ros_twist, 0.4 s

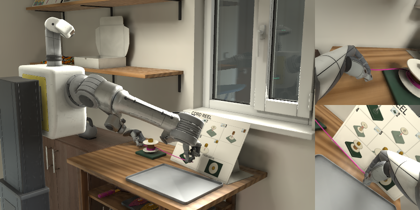R 605 -277 66, 0 0 -100, 100 10 0, 0, tips 19 47 124, 19 58 125, 7 48 68, -12 47 60. L 714 207 17, 9 -67 -74, -99 -14 0, 0, tips 19 -44 123, 20 -56 124, 7 -49 68, -11 -47 60. Base. Camera -669 -1404 673, 67 72 -19, 73 -68 -1

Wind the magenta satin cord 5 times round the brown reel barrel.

right_twist: {linear: {x: -0.067, y: 0.044, z: 0.018}, angular: {x: 0.00, y: 0.00, z: 0.23}}
right_gripper: {position: 0.000}
right_thumb: {thumb_x: 0.000, thumb_y: 0.000, thumb_z: 0.000}
right_index: {index_x: 0.000, index_y: 0.000, index_z: 0.000}
right_middle: {middle_x: 0.000, middle_y: 0.000, middle_z: 0.000}
right_ring: {ring_x: 0.000, ring_y: 0.000, ring_z: 0.000}
left_twist: {linear: {x: 0.000, y: 0.000, z: 0.000}, angular: {x: 0.00, y: 0.00, z: 0.00}}
left_gripper: {position: 0.000}
left_thumb: {thumb_x: 0.000, thumb_y: 0.000, thumb_z: 0.000}
left_index: {index_x: 0.000, index_y: 0.000, index_z: 0.000}
left_middle: {middle_x: 0.000, middle_y: 0.000, middle_z: 0.000}
left_ring: {ring_x: 0.000, ring_y: 0.000, ring_z: 0.000}
cmd_vel: {linear: {x: 0.000, y: 0.000}, angular: {z: 0.000}}
